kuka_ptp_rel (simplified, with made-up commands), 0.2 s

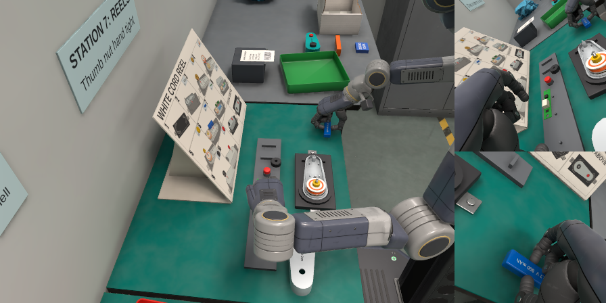R joints 4 -41 9 118 12 -41 -10, 277 -247 8, 0 0 -100, 100 -9 0, 9, tips 18 30 106, 18 62 108, 6 44 67, -10 41 59, -22 41 54. L joints 25 24 -7 79 62 -107 -86, 452 168 121, 4 -34 -94, -10 93 -34, 41, tips 15 -9 117, 15 -85 118, 6 -44 74, -10 -40 66, -21 -39 60. Torso joints 744. Base. Camera 459 691 794, 12 -72 -69, -99 -11 -6

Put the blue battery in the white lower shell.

R: PTP_REL {A1 0.24, A2 -0.51, A3 0.03, A4 2.95, A5 -0.29, A6 -2.41, A7 0.43}
R: GRIP(5.5)
L: GRIP(40.9)
